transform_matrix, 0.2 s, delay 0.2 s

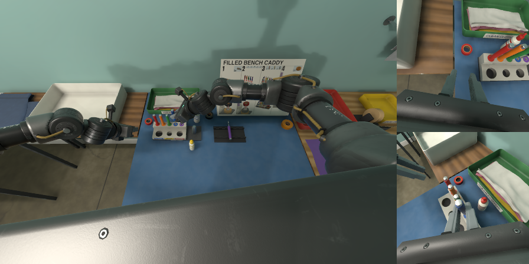R 564 45 133, 34 62 -70, 88 -48 0, 13. L 533 251 106, 53 -21 -82, -35 -94 1, 28. Camera 117 -10 702, 51 -7 -86, -14 -99 0
right matrix: 0.337 0.877 0.342 0.564 0.619 -0.480 0.621 0.045 0.709 0.003 -0.705 0.133; gripper: 0.013
left matrix: 0.767 -0.354 0.535 0.533 -0.286 -0.935 -0.209 0.251 0.574 0.007 -0.819 0.106; gripper: 0.028

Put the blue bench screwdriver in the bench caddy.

right matrix: 0.337 0.877 0.342 0.563 0.619 -0.480 0.621 0.045 0.709 0.003 -0.705 0.125; gripper: 0.000
